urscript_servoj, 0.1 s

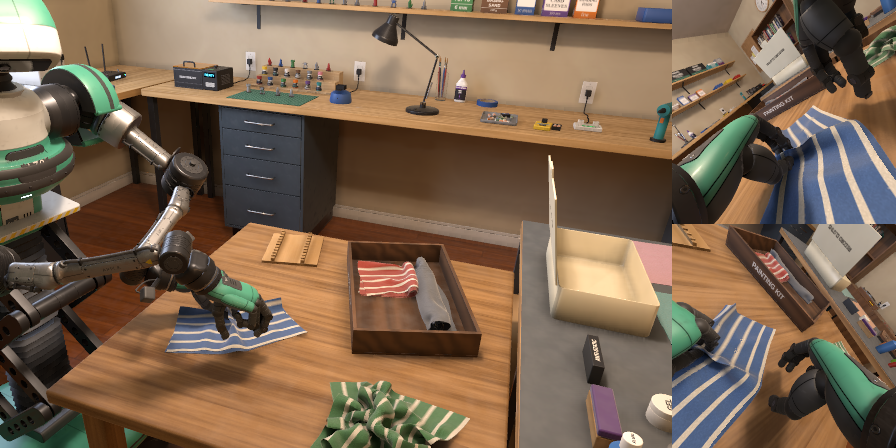R joints 59 9 -40 64 43 -64 -12, 651 -11 804, 1 1 -100, 74 67 1, 45, tips 15 17 124, 24 77 125, 6 77 125, -10 40 66, -21 39 60. L joints 64 18 -91 88 -4 -104 115, 557 82 760, 41 25 -88, -66 -58 -48, 0, tips 16 -40 123, 24 -55 125, 5 -55 125, -11 -42 56, -22 -42 51. Torso joints 216. Base. Camera 1142 -703 1425, -36 83 -42, 91 41 4
servoj([1.0287, 0.1539, -0.7043, 1.1164, 0.7453, -1.1144, -0.2071]) # right
rq_move(136) # right
set_thumb([0.015, 0.017, 0.124]) # right
set_index([0.024, 0.077, 0.125]) # right
set_middle([0.006, 0.077, 0.125]) # right
set_ring([-0.010, 0.040, 0.066]) # right
set_little([-0.021, 0.039, 0.060]) # right
servoj([1.1162, 0.3113, -1.5909, 1.5375, -0.0748, -1.8128, 2.0031]) # left
rq_move(255) # left
set_thumb([0.016, -0.040, 0.123]) # left
set_index([0.024, -0.055, 0.125]) # left
set_middle([0.005, -0.055, 0.125]) # left
set_ring([-0.011, -0.042, 0.056]) # left
set_little([-0.022, -0.042, 0.051]) # left
set_torso([0.216])
set_base([0.000, 0.000, 0.0000])

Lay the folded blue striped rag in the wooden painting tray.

servoj([0.9941, 0.1453, -0.7243, 1.1708, 0.7087, -1.1186, -0.1540]) # right
servoj([1.1165, 0.3116, -1.5941, 1.5369, -0.0787, -1.8109, 2.0035]) # left
set_thumb([0.017, -0.055, 0.117]) # left
set_index([0.022, -0.047, 0.122]) # left
set_middle([0.005, -0.047, 0.121]) # left
set_ring([-0.011, -0.043, 0.056]) # left
